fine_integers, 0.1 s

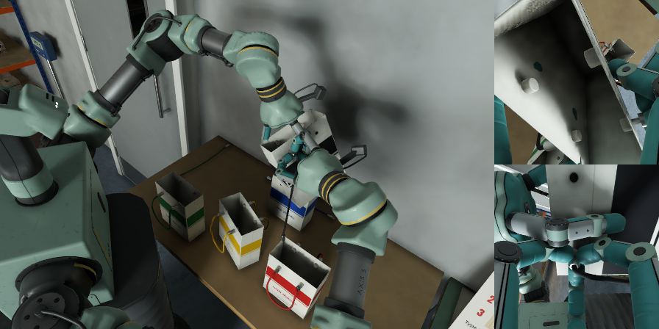R 523 -36 1360, 0 96 -28, -9 -28 -96, 6, tips 0 -12 132, 7 4 132, -12 7 133. L 561 8 1332, 41 -21 -89, 10 -96 27, 73, tips 0 44 146, 38 -26 146, -31 -28 145. Base. Camera 224 -480 1801, 29 67 -68, 94 -35 6
52308,-3599,136037,-18528,845,641,647,0,-1196,13204,723,436,13158,-1158,655,13257,56106,824,133207,28204,2229,5953,7271,0,4407,14608,3830,-2649,14602,-3147,-2845,14539,0,0,0

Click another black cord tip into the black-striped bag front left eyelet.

52245,-2872,135732,-18556,835,674,827,0,575,11863,-1465,-814,11044,1235,-720,11098,55930,301,133395,28289,2419,5973,5810,0,3600,14496,2620,-1573,14399,-2357,-1367,14300,10,-17,-2
